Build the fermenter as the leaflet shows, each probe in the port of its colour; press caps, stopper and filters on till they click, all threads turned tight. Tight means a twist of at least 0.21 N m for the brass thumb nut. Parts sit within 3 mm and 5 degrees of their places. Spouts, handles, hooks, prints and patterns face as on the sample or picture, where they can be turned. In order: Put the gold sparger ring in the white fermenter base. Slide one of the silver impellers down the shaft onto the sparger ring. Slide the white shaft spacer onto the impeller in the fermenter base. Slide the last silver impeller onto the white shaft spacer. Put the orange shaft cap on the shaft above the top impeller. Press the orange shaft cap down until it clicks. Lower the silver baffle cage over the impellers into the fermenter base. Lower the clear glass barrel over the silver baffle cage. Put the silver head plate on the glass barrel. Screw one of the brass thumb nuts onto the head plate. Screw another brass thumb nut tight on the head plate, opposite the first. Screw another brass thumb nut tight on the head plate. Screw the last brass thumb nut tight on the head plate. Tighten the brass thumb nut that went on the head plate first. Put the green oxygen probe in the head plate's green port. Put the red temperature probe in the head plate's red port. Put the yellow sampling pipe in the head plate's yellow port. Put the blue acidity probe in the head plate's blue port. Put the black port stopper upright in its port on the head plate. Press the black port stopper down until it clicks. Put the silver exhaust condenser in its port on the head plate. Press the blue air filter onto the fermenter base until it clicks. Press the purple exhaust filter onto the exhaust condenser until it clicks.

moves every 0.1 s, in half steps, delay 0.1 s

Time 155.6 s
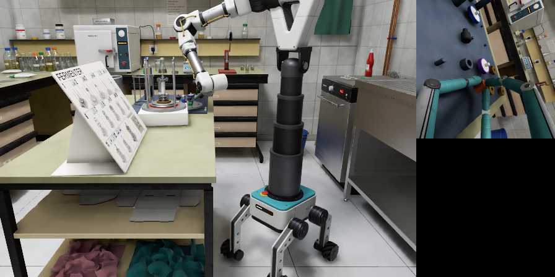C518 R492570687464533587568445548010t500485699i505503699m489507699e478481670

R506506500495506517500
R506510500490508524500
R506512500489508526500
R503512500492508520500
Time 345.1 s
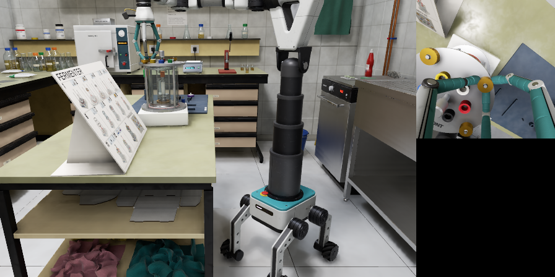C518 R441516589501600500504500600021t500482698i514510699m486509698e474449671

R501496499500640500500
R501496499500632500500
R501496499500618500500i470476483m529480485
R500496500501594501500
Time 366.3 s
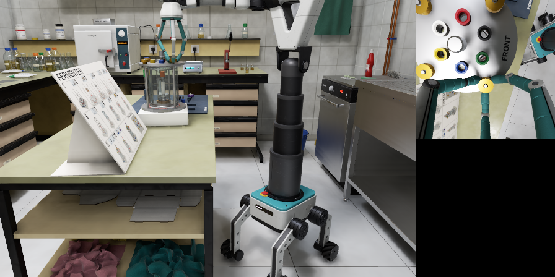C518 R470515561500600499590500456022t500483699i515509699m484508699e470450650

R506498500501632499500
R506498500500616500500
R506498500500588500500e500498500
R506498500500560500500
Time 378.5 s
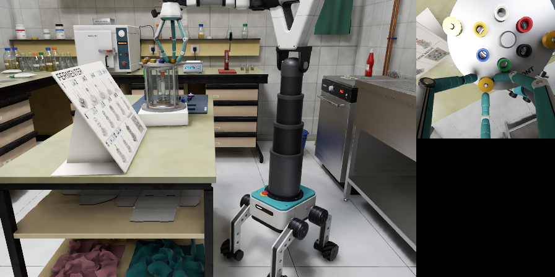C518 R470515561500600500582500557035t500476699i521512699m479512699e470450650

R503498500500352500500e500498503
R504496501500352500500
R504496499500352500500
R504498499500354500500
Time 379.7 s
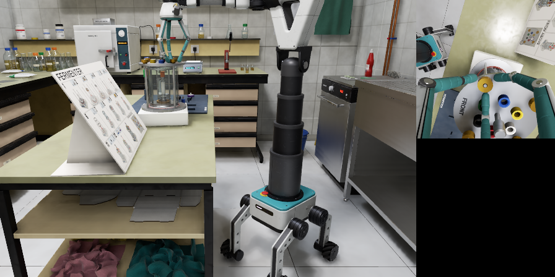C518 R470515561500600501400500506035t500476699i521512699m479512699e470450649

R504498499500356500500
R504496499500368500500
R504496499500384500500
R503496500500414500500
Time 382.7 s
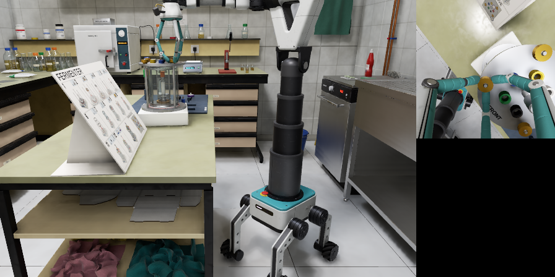C518 R470516561501600500466500594022t500482698i515509699m486509699e470450650

R503498500500648500500e500498506
R501496499501648501500
R501496499501648501500i479488491m519486491
R503498497500648500500
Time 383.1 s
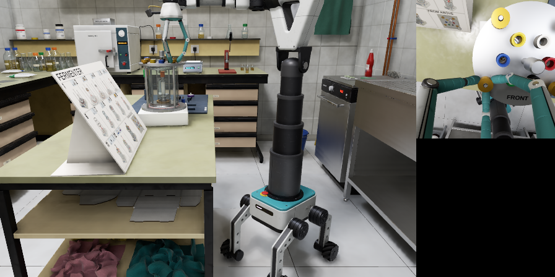C518 R470516561501600500546500589022t500482698i515509699m486509699e470450650

R503498500500648500500
R503498500500648500500
R503498500500648500500e500498506
R501498499501648501500
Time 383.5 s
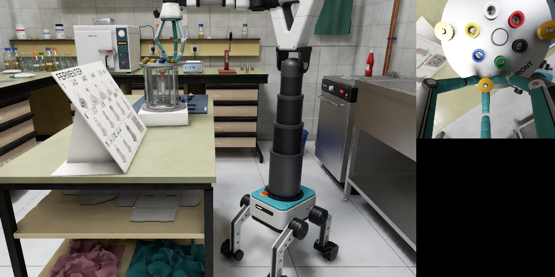C518 R470516561500600500596500527022t500482698i515509699m485509699e470450650

R503496500501648501500
R503498500500648500500
R503498500500644500500
R503498500500632500500
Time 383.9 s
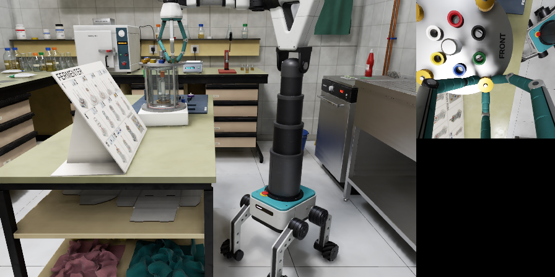C518 R470516561500600500585500447022t500482698i515509699m486509699e470450649

R503498500500614500500
R503498500500588500500
R503496500500560500500
R503496500500534500500
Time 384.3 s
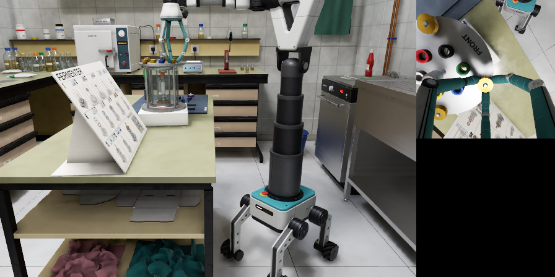C518 R470516561500600500534500406022t500482698i515509699m485508699e470450650

hold
hold
hold
hold
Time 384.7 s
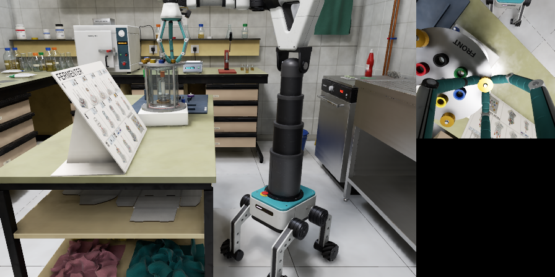C518 R470516561500600500519500402024t500481699i516509699m484509700e470450650

Rt500508498i489494496m510493496
Rt500501500i500500501m500500501
Rt500499500i501500500m499500500
Rt500498500i501501500m499501500
Rt500498499i501501499m499501499
Rt500498500i502501500m498501500
Rt500498500i502501500m498501500
Rt500499500i502501500m497501500
R504498499501494501500t500499500i502501500m497501500
R503498500501484501500t500498501m498501500
R503498500500462500500e500494503
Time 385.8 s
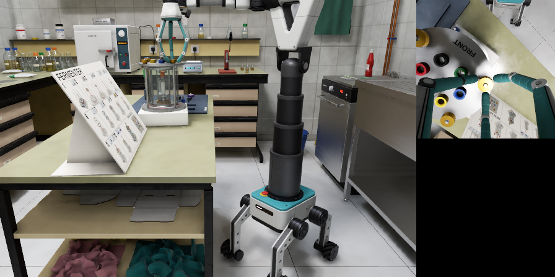C518 R470516561500600500520500402032t500478698i519511699m481511699e470450650

R503498500500434500500i501500501
R503498500500404500500m499501500
R506498500500378500500
R504498499500360500500
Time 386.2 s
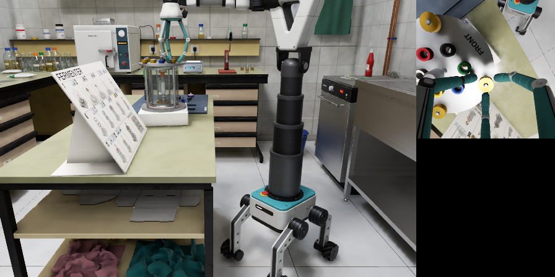C518 R470516561500600500548500412035t500476699i521512700m480512699e470449650

R504498499500352500500
R503498500500348500500
R503498500500348500500e500498506
R503498500500348500500
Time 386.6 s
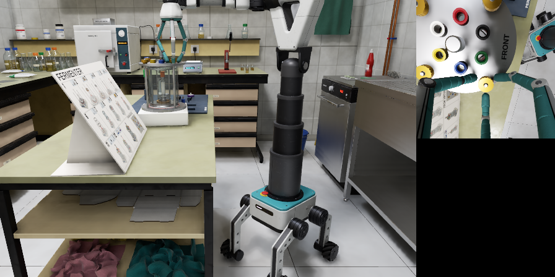C518 R470516561500600500596500473036t500476699i521512700m479512699e470450649

R503496500499348501500
R503496500500348500500
R503498500500348500500
R503498500500348500500
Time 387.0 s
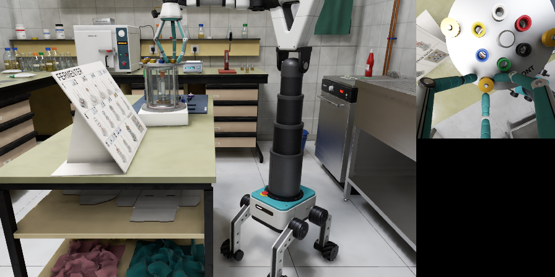C518 R470516561500600500584500555036t500476699i521512700m479512699e470450650

R504498499500346500500
R506498500500346500500e500498506
R504496501500346500500
R503496500500348500500
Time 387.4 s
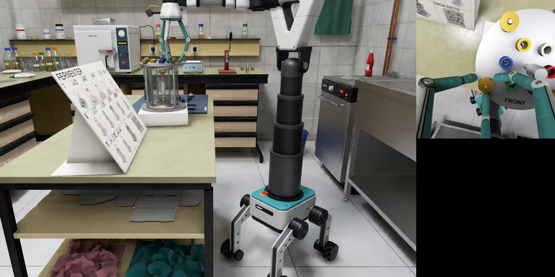C518 R470516561500600500514500599036t500476699i521512700m479512699e470450649

R503498500500348500500
R503498500500348500500
R504498499500348500500
R504498499500348500500
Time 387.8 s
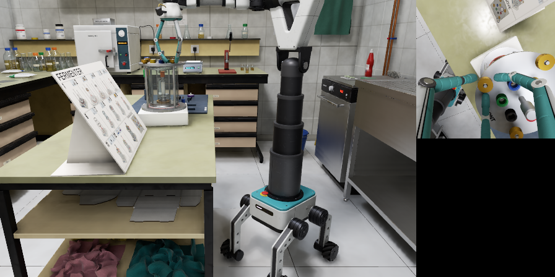C518 R470516561500600500435500576036t500476699i521512700m479512699e470450649

R504498499500348500500e500498503
R503498500500354500500
R503496500500368500500
R503496500500392500500
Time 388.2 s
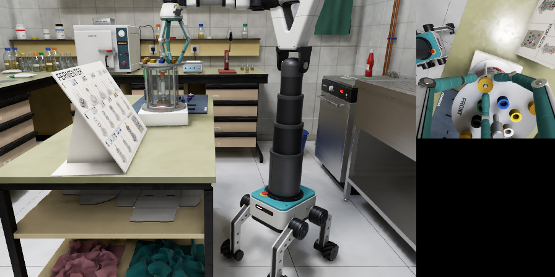C518 R470516561500600500400500501036t500476699i521512700m479512699e470450649

R503498500500422500500
R503498500500452500500t500505500i495497499m504498500
R503498500500476500500
Rt500505500i495497500
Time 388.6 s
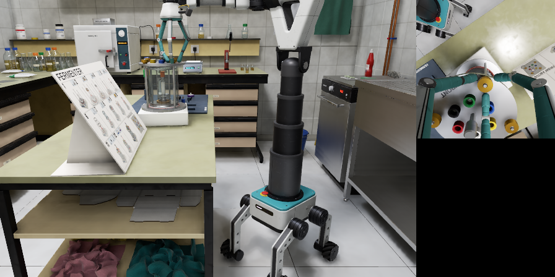C518 R470516561500600500412500452034t500477699i520511700m479512699e470450649

Rt500505500i496498500m503498500
Rt500500499i500501500m503498500
Rm504498501
Rt500511496i487492495m511494496
Rt500520494i477486491m520488491
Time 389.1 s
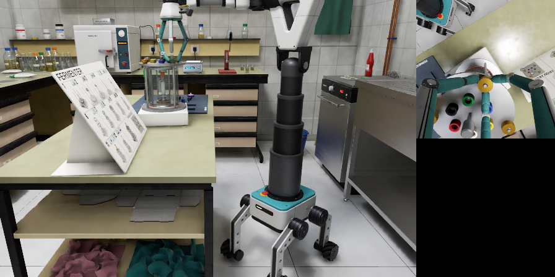C518 R470516561500600500414500449026t500480699i517510700m484510700e470450649

R504498499500504500500
R503498500500514500500t500520493i477486490m522487490
R503496500500532500500t500519494i477485490
R503496500500556500500
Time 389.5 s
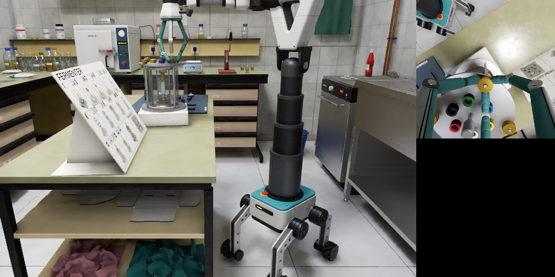C518 R470516561500600500413500450022t500482698i514509699m485509699e470450649

R504496499500584500500m521486491
R504498499500608500500e500496500
R504498499500626500500
R504496499500636500500
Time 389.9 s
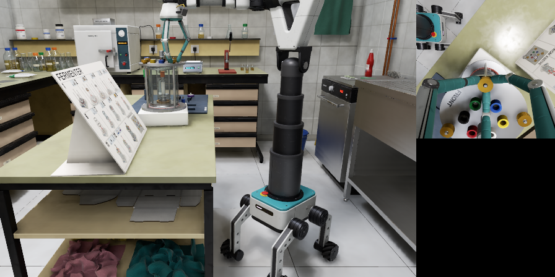C518 R470516561500600500401500488021t500483698i515508699m486510699e470450649

R504498499500640500500
R503498500500642500500i476487490m521485490
R503498500500642500500
R503496500501642501500m521484490
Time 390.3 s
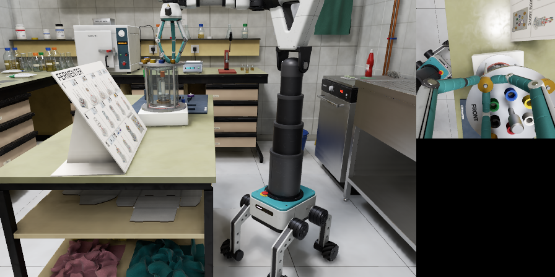C518 R470516561501600500420501560021t500483698i515509699m486510699e470450650

R504496499501640501500i476486490e500498503
R504498499501640501500
R504498499500640500500
R503498500500640500500
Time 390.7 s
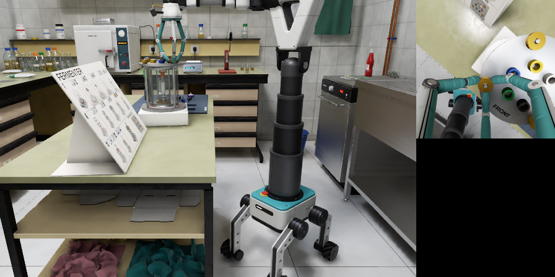C518 R470516561500600500486500599021t500483698i514509699m485509699e470450649

R503498500500632500500
R503498500500618500500
R503498500500594500500e500498506
R503496500500568500500t500519494i473487489m521482490
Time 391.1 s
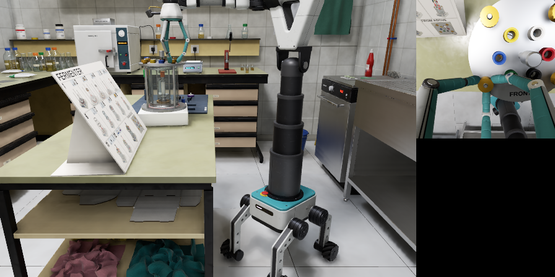C518 R470516561500600500557500582021t500483698i515508699m486510699e470450650

R501496499500542500500t500522492i469486486m523479487
R503496500500522500500t500525491i465486484m525476485
Rt500526490i463485483m527474484
hold
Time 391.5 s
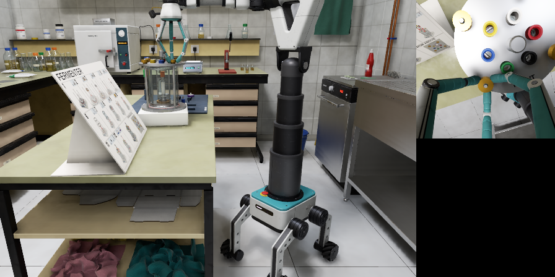C518 R470516561500600500579500561021t500483698i516506699m487511698e470450650

Ri463486483m526474484
hold
hold
Ri463486483m526473484
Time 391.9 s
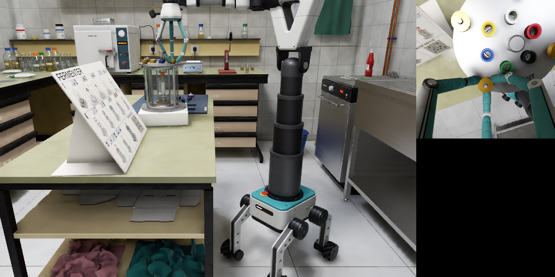C518 R470516561500600500580500561021t500483698i515507699m487510698e470450650

R504496499500506500500
R504496499500514500500
R504496499500530500500
R504496499500548500500
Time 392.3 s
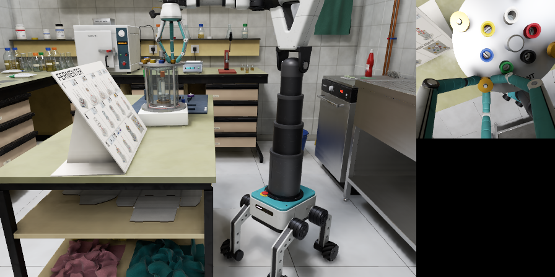C518 R470516561501600500581500559021t500483698i515507699m486510698e470450650

R504496499500554500500
R504496499500548500500t500525491i462487483m526473484
R503496500501534501500
hold
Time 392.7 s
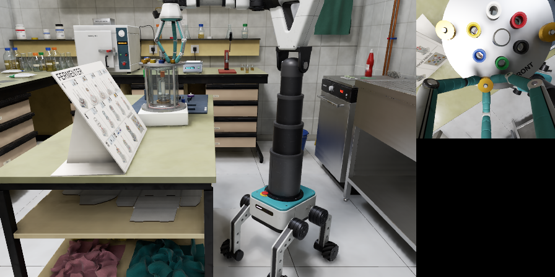C518 R470516561501600500593500536021t500483698i515507699m486509698e470450650

hold
R503496500500504500500i462488483m526472484
hold
hold
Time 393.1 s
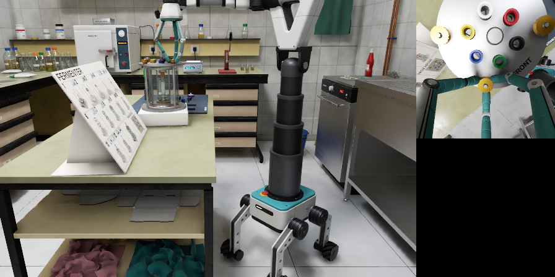C518 R470516561500600500596500529021t500483698i515507699m486509698e470450650

R503498500499508501500
R503498500499516501500
R503496500500522500500t501525491i461489483m525471484
R501496499500524500500
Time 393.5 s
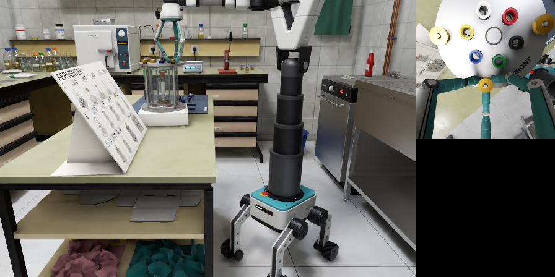C518 R470516561500600500597500526021t500483698i515507699m486509698e470450650

R503496497500518500500
hold
hold
hold
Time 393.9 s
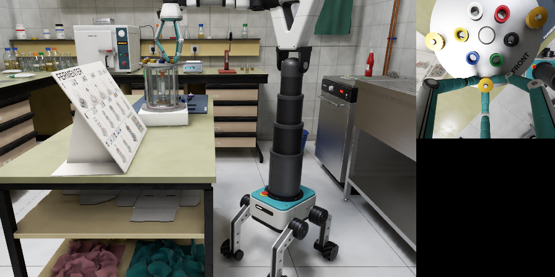C518 R470516561500600500599500516021t500483698i515507699m485508698e470450650

hold
Rt500513496i479494493m514486493
Rt500501500i500500501m501500500
Rt500499500i501501500m499501500
R503498500t500498500m498500500
Rt500498500i500501499m498500500
Rt500497500i500501500m498500500
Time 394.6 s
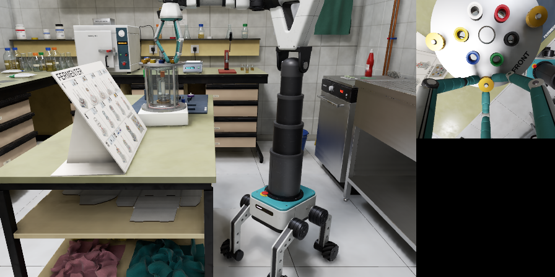C518 R470516561500600500599500516026t500481699i518508699m483509699e470450650

Rt500497500i502502500m497501500
Rt500498500
Ri503502500m498501500
Rt500498500i502502500m499502500
Rt500498501m499502501
Rt500498501
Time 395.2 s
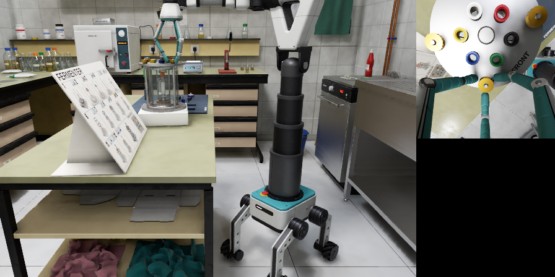C518 R470516561500600500599500515034t500477699i521511699m480511699e470450650

Ri500501500
Rm499500500
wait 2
R503484500
R503470503500498500500m501500500
R503450520500484500500
R501436545500464500500
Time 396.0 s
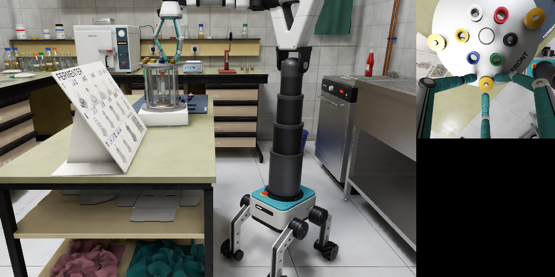C518 R470514561500600499599500516036t500476700i521512699m478512700e470450650

R497434578500436500500
R494438606500414500500
R493452622500400500500e520486614
R495468626500396500500e527490621
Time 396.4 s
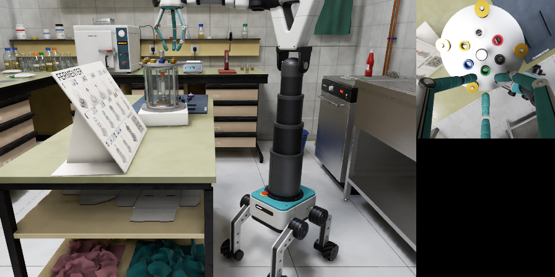C518 R469504574500600499587500549036t500476700i521512699m479512700e471446659

R495500612501406501500e528504611
R498528593503420500500
R499544561503446500500
R500542531
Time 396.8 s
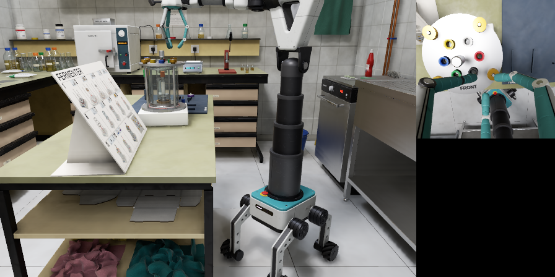C518 R468504592500600499552500585036t500476700i521512699m479512700e475446677

R503528511500488500500
hold
hold
hold
